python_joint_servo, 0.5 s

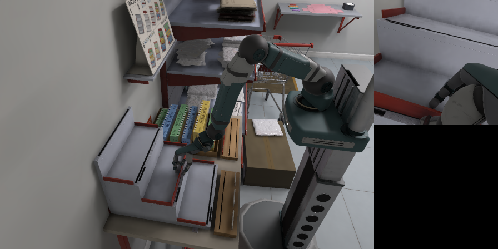R joints -23 56 112 -35 42, 576 258 996, 10 48 -87, 99 -16 3, 7, tips 15 31 124, 16 63 125, 6 43 71. Torso joints 865. Base. Camera 406 985 1845, 15 -77 -62, -98 -18 -1
arm.servo_j([-0.405, 0.985, 1.947, -0.618, 0.731])
arm.gripper.move(0.007)
arm.move_thumb(0.015, 0.031, 0.124)
arm.move_index(0.016, 0.063, 0.125)
arm.move_middle(0.006, 0.043, 0.071)
torso.move(0.865)
base.move(0.000, 0.000, 0.000)

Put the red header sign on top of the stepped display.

arm.servo_j([-0.404, 0.934, 1.976, -0.599, 0.736])
arm.gripper.move(0.030)
arm.move_thumb(0.015, 0.015, 0.124)
arm.move_index(0.015, 0.079, 0.125)
arm.move_middle(0.006, 0.043, 0.074)
base.move(0.000, 0.000, -0.001)
